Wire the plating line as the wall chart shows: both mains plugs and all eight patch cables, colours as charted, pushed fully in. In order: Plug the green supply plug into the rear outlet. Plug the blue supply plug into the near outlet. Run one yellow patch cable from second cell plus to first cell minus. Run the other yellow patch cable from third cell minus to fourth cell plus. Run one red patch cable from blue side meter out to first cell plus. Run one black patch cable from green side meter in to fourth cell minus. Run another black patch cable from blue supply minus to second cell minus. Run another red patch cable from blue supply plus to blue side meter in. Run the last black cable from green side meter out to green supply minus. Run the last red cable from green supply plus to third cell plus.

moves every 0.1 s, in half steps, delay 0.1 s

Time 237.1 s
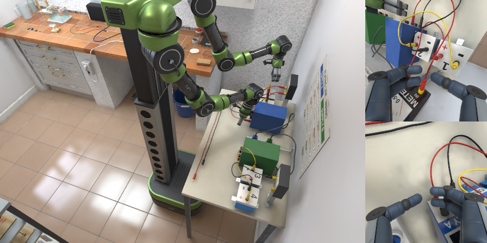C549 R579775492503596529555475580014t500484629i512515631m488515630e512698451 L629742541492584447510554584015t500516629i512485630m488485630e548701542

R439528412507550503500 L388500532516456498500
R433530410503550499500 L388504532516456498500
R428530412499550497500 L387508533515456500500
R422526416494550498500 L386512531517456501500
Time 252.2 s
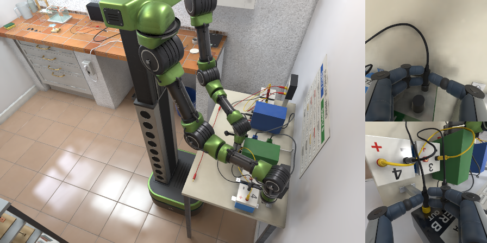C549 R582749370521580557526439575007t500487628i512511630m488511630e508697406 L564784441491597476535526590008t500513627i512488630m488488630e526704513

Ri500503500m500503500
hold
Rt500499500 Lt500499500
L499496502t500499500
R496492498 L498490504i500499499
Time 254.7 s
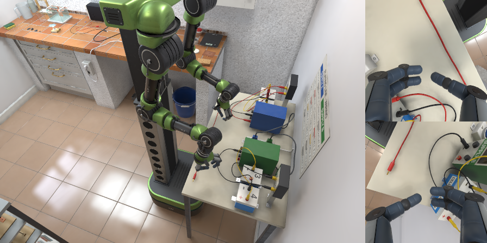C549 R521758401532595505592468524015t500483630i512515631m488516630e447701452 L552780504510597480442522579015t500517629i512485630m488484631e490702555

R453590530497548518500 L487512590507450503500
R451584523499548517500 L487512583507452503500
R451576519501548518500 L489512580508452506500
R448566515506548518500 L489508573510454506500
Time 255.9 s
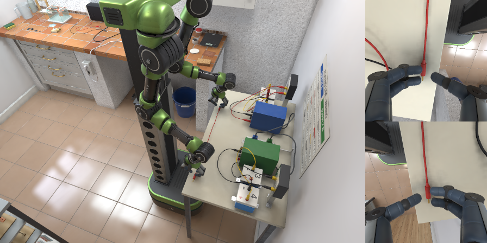C549 R502786408508600497593492465015t500483630i512515631m488516630e449701452 L548785533508600497407509536015t500517629i512485630m488484631e480700542

hold
hold
hold
hold
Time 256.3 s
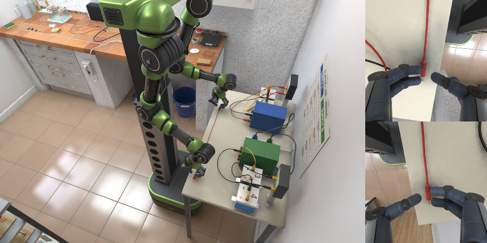C549 R502786408506600498593493465015t500483630i512515631m488516630e450702452 L548786533507600497407508536015t500517629i512485630m488484631e481701542

hold
R501500498 L501500498
R502502496 L501502498
hold
L499500497
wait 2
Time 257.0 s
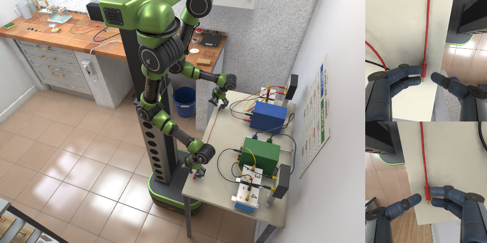C549 R503787408506600498593493465015t500483630i512515631m488516630e451702452 L549787533507600497407508536015t500517629i512485630m488484631e481701542

hold
hold
R501506498501500503500 L504506500503500503500
R502512496501500507500 L507514499503498508500
R504522495503498510500 L510524497504498510500
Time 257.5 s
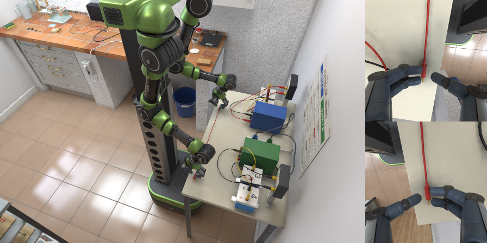C549 R503787407506600498593494465015t500483630i512515631m488516630e451702451 L549787532506600498407507536015t500517629i512485630m488484631e483701542

R505526493502498512500 L510528497504498512500
R504528495 L507528499
R501526498502500505500 L504526500502500505500
R500520500 L500520500
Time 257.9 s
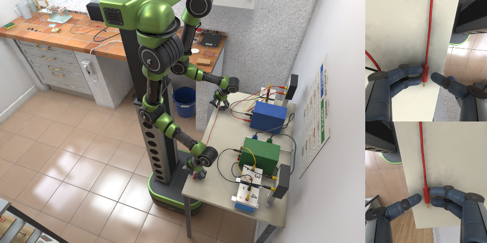C549 R503791407501600499594499466015t500483630i512515631m488516630e455704448 L550791532500600500406501535015t500517629i512485630m488484631e488703541

R497514501 L500516500
R500510500
R500508500 L500508500500500500500
Rt500502501i500496500m500496500 Lt500498502i500504500m500504500
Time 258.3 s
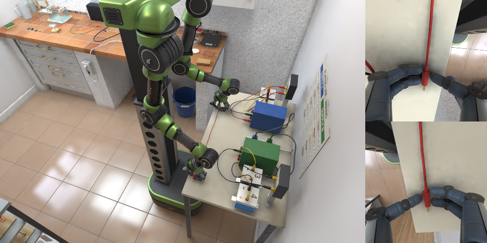C549 R503793407500600500594500466014t500485628i512515631m488516630e456704447 L550793532500600500406500535014t500516628i512485630m488484630e489703541

Rt500503501i500495500m500495500 Lt500497501m500505500
Li500505500
Rt500498501i500500501m500498500 Lt500502501i500504500m500505500
Rt500502499i500497498m500497498 Lt500498499i500503499m500502499
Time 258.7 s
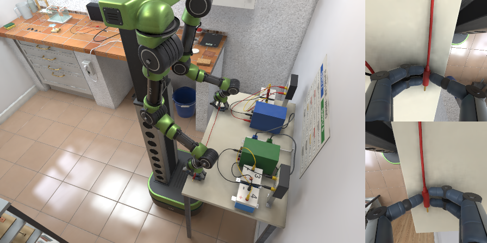C549 R503793407500600500594500466008t500487628i512512631m488513631e456704447 L550793532500600500406499535009t500514628i512488630m488488630e489704541

Rt500507495i500494496m500494496 Lt500493496i500505497m500506497
Rt500512493i500491495m500491495 L500506500t500488493i500508495m500508495
Rt500511494m500492496
hold
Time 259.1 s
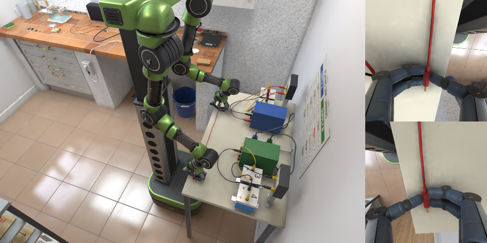C549 R503793407500600500594500466006t500488626i512511629m488511629e456704447 L550793532500600500406500535006t500513626i512490629m488489629e489704541

hold
R499498502t500512493i500489495m500490495 L497500501t500487493i500510495m500510495
R497492501499500497500m500489495 L497492501499500497500t500487492i500511495m500511495
R497474503497498492500t500513492i500488494m500488494 L493474501497500492500t500487492
R497452507495498487500 L489454500495502487500t500487492i500512493m500512493
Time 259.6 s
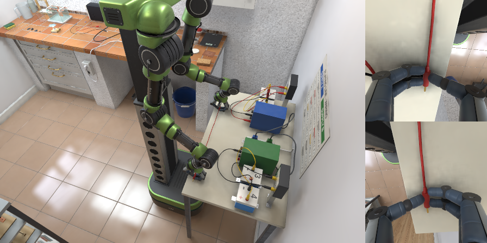C549 R503793407501600500594499466005t500489626i512511630m488512630e455704448 L550793532500600500406500535005t500511626i512489630m488489630e488703541

R508428512491502479500 L477438497493508484500
R521412517487506473500 L466432494492516484500
R544402518486512466500 L454440492493528486500
R565400520486516462500 L446448489492536488500
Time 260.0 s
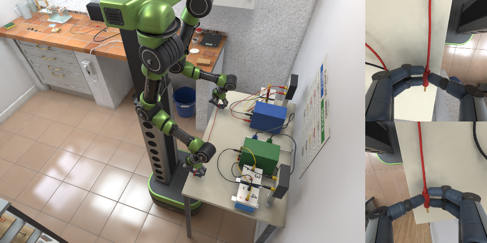C549 R505784408510599496593489465005t500489626i512511630m488511630e448701452 L548785532507600497408508538005t500511626i512489630m488489630e480700543

R581396518489522459500 L446456484492544492500
R587394514493526458500 L450458479492546494500
R590392507500528459500 L457458474491548496500
R593394499506530459500t500512493i500487493m500487493 L464460468490548498500
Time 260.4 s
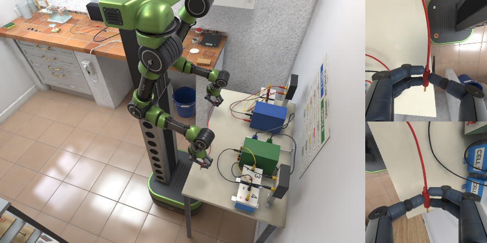C549 R516767411529595486585468457005t500489626i512511630m488511630e440698452 L539777529511599491419515556005t500511626i512489630m488489630e470694552

R596396488510530459500 L470462457489546500500t500488494i500513492
R595402479514528460500 L476466447489546500500
R593412469517526459500 L483472437489546500500
R593422463519524460500 L488478428487546499500
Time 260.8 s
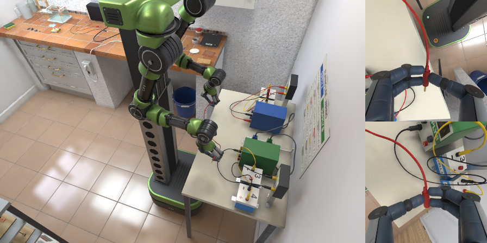C549 R533749409549586484565452441005t500489626i512511630m488511630e445700451 L534770522509598482438520576005t500511626i512489630m488489630e473691568

R589436457521524459500 L495486418487544499500
R585448455523522460500 L499494407488542497500
R578462457526520459500 L506500396487540495500
R571476460526518459500 L508506391487538495500
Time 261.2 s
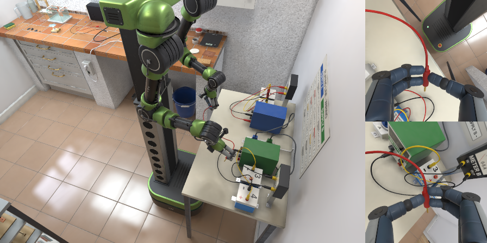C549 R546739404562577485548448430005t500489626i512511630m488511630e452703450 L533768511505597475456525586005t500511627i512489630m488489630e482694573

R562488465526518459500 L510508385487536495500
R554496468526518459500 L512508382489534495500
R547502470526520459500 L513506380490532494500
R542506472526520459500 L513506378492532492500
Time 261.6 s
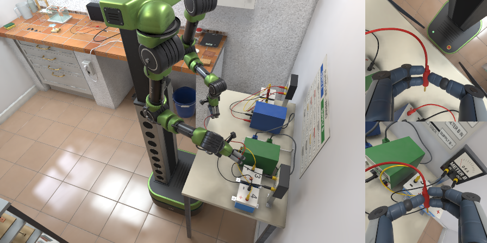C549 R557736398577563489529450418005t500489626i512511630m488511630e458704449 L535769493502595468475531592005t500511627i512489630m488489630e496699569

R535510473525522460500 L513504378494532493500
R530512474525522460500 L513504378496532494500
R526514474523522460500 L513504380499530493500
R523514475523522460500t500512494i500487492m500487492 L512506382500530494500
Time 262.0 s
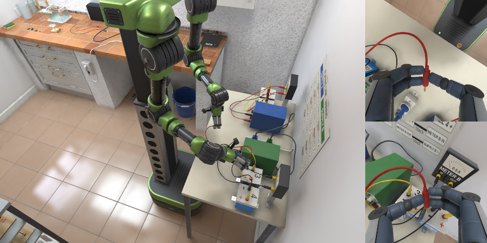C549 R565737393588545487507460409005t500489626i512511630m488511630e461704450 L538770471499594465495535593005t500511627i512489630m488489630e508706552

R520516478521522459500 L512510386505528493500
R519518480521522459500 L513514389507528494500i500514491m500513492
R519522484522520457500 L517522395511528494500
R520526489522520457500 L522530399515528495500
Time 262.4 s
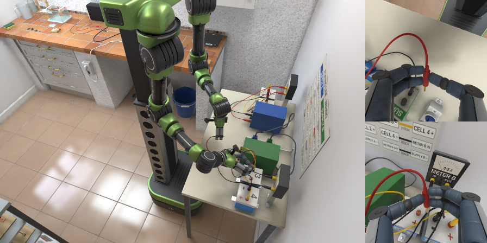C549 R569739390594527481488472405005t500489627i512511630m488511630e462705450 L540772453497595468511533594005t500511627i512489630m488489630e515707534

R519534495524520458500 L527542407519526495500
R518542499523520460500 L532550416521526496500
R514552502523520466500 L538550429523524497500
R511556505520518472500 L541546443523522497500
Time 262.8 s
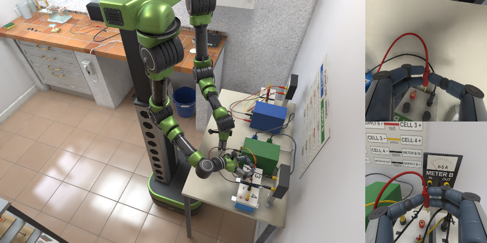C549 R572744388596510474475487404005t500489627i512511630m488511630e463705448 L544778439495597477523524594005t500511627i512489630m488489630e519705518

R507552505515514480500t500514491i500487493m500487493 L540534460516516498500
R502542505509510489500 L531520476512510498500
R498528504 L522508488
R498518504 L513502495
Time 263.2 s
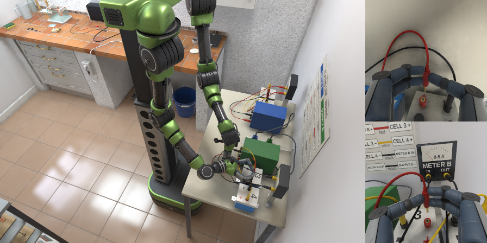C549 R574752388594500466466499406005t500489627i512511630m488511630e465706444 L550785432494599487533514593005t500511627i512489630m488489630e524700501

L507500499
hold
hold
hold
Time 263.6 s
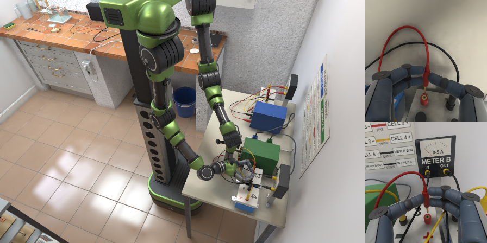C549 R574754388594500465465500406005t500489627i512511630m488511630e466706443 L552785431495599489534512593005t500511627i512489630m488489630e526699499

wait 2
R498498504 L500498504t500489494i500514490
R498498506
hold
L498498504
